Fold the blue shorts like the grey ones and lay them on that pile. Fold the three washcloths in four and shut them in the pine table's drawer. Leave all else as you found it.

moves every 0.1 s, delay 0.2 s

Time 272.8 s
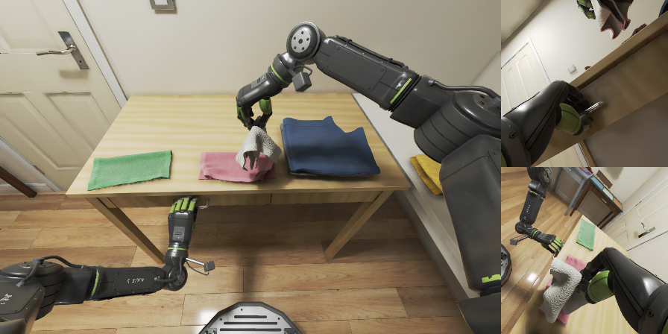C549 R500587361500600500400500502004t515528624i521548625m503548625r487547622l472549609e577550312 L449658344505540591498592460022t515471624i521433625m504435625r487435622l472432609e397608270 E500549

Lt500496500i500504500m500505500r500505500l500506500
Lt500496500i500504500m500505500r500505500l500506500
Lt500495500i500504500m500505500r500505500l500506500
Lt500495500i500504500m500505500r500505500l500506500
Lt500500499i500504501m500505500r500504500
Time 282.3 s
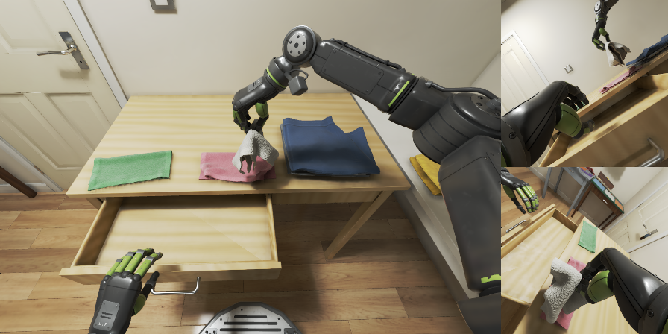C549 R497587358500600500400500501004t516528624i521548625m503548625r487547622l472549609e577551312 L442627289514565575491576436034t515478624i522429626m504429625r488428622l472426609e368579238 E500549

R491502486 L484485530491507503500
R488504483 L483486530490507503500
R485506480 L483485530490507504500
R483507478 L483485530490507504500
R482508477 L483486530490507504500
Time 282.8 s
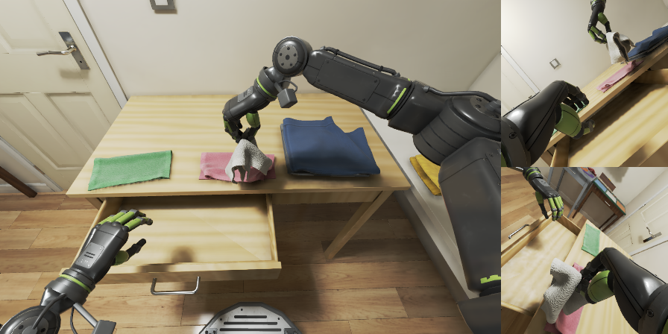C549 R492590350500600500400500501004t516528624i521548625m503548625r487547622l472549609e578551312 L433619306519578560478563425034t515478624i522429626m504429625r488428622l472426609e364551237 E500549

R481510477 L482487529490507504500
R480511477e492499502 L481488529490507504500e502492497
R479511478e490499503 L481489529490508504500e501495504
R479511479500499501500e488502504 L480489529491508504500
R479512481 L480489527492508504500
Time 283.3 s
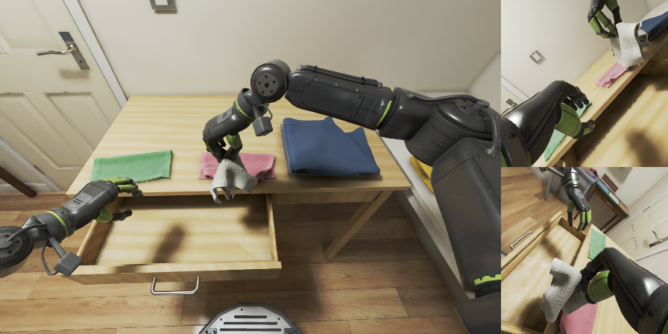C549 R479596338500600500400500501004t516528624i521548625m503548625r487547622l472549609e574552313 L421613323519590539462544419034t515478624i522429626m504429625r488428622l472426609e366539234 E500549

R479514483500500500500 L480488527493509504500
R478515483 L480488527493509505500
R476516484 L478488526493509505500
R475517484 L477489526494509506500e503502524
R474519485e475506502 L475490525494509506500e505499527
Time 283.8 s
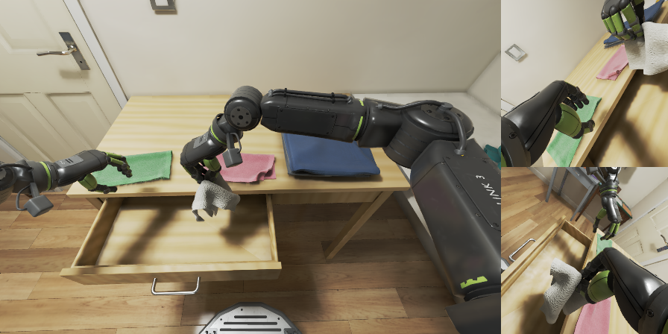C549 R467605328500600500400500500004t516528624i521548625m503548625r487547622l472549609e565556315 L409608337517596521445527421034t515478624i522429626m504429625r488428622l472426609e367535245 E500549

R476518486 L477491522494509505500
R478516488 L480491519495508504500
R483513491 L485493515496506503500
R488509493 L490495510498504502500
R494504496 L495497505499502502500
